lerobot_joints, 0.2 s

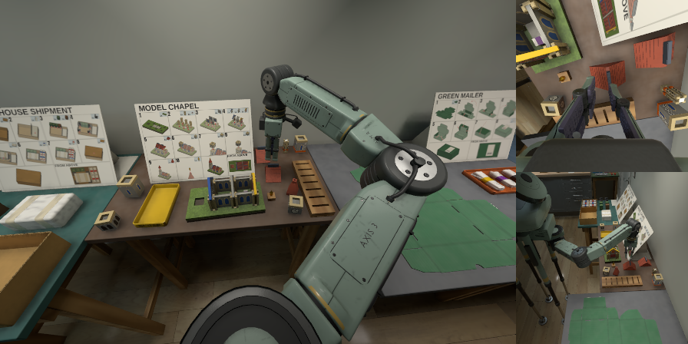R joints 58 105 -78 90 106 -102 -41, 744 -104 967, 0 0 -100, 97 -24 0, 22. Torso joints 611. Base. Head -5 43. Camera 239 -7 1346, 73 -7 -68, -9 -100 0
{"j1.pos": 58.4, "j2.pos": 105.1, "j3.pos": -77.9, "j4.pos": 89.8, "j5.pos": 105.6, "j6.pos": -101.8, "j7.pos": -41.2, "grip.pos": 19, "t1.pos": 611.1, "forward.pos": 0.0, "left.pos": 0.0, "turn_left.pos": 0.0, "pan.pos": -5.1, "tilt.pos": 42.7}

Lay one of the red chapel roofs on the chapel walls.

{"j1.pos": 57.8, "j2.pos": 103.1, "j3.pos": -78.4, "j4.pos": 88.4, "j5.pos": 103.3, "j6.pos": -101.7, "j7.pos": -50.5, "grip.pos": 19, "t1.pos": 611.1, "forward.pos": 0.0, "left.pos": 0.0, "turn_left.pos": 0.0, "pan.pos": -5.1, "tilt.pos": 42.7}
